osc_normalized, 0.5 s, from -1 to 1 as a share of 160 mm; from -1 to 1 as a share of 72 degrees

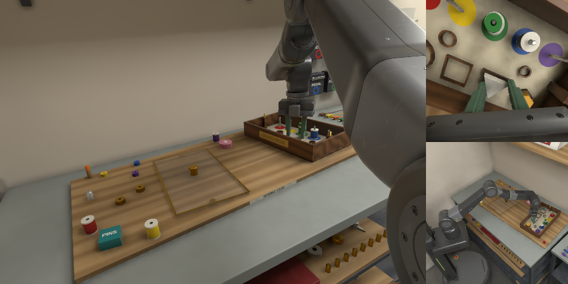R 772 -84 57, 0 0 -100, -47 -88 0, 37. Base. Camera -32 171 381, 93 4 -38, 1 -100 -9

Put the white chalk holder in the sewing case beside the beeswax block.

[-0.001, 0.005, -0.064, 0.000, 0.002, 0.007, 0.15, 0.000, 0.000, 0.000]
